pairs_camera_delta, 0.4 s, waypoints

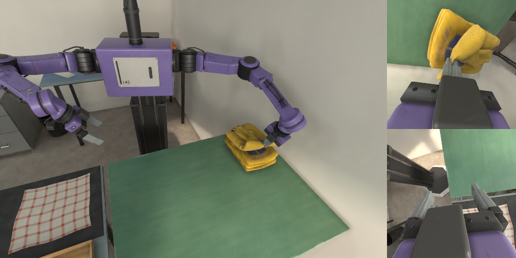R -378 11 796, 47 45 76, 36 69 -63, 94. L 342 68 937, -16 49 86, -55 -77 33, 4. Base. Camera 789, 4 -76 -64

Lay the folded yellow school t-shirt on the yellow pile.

R: position x=+0 y=+0 z=+0 | L: position x=+7 y=+38 z=+3 rotation rx=+3.7 ry=-2.6 rz=-2.5 grip=+1 | base forward=+0 left=+0 turn_left=+0.0
